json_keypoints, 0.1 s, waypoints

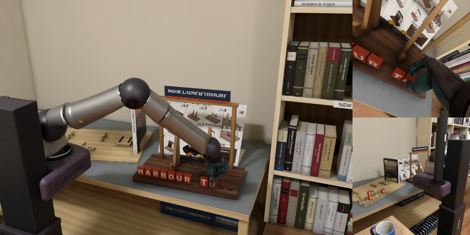R 392 -505 63, 2 1 -100, 100 -1 2, 15, tips 15 31 124, 24 61 125, 7 62 125, -10 43 56, -22 41 51. Base. Camera -788 -826 802, 86 35 -36, 38 -93 -1
{"arm": {"points": [388.8, -506.5, 182.6, 374.1, -505.1, 62.2, 409.5, -505.3, 63.1], "thumb": [15.0, 30.9, 124.4], "index": [24.2, 60.6, 125.5], "middle": [6.5, 62.0, 124.7], "ring": [-10.1, 42.6, 56.0], "little": [-21.7, 41.4, 50.9]}, "base": [0.0, 0.0, 0.000]}

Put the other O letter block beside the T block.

{"arm": {"points": [389.9, -495.7, 215.7, 366.6, -494.3, 95.1, 419.3, -494.6, 96.4], "thumb": [15.0, 23.2, 124.4], "index": [24.1, 70.3, 125.4], "middle": [6.6, 69.8, 125.6], "ring": [-10.1, 42.6, 59.0], "little": [-21.7, 41.4, 53.9]}, "base": [0.2, -0.1, 0.001]}
